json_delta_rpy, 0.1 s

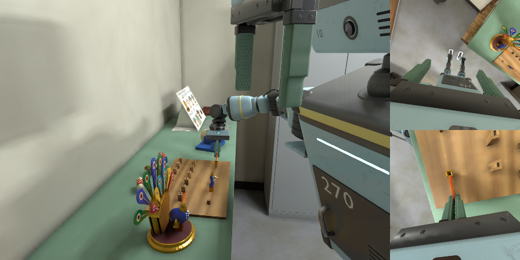R 173 -749 52, 10 26 -96, 94 -35 0, 4. L 366 94 486, 0 0 -100, 0 -100 0, 110. Base. Camera 503 379 525, -18 -94 -28, -98 20 -1

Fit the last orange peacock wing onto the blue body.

{"right": {"position": {"x": 5.5, "y": 11.4, "z": 16.8}, "rotation": {"roll": -0.1, "pitch": 0.0, "yaw": 2.4}, "grip": 0.00}}
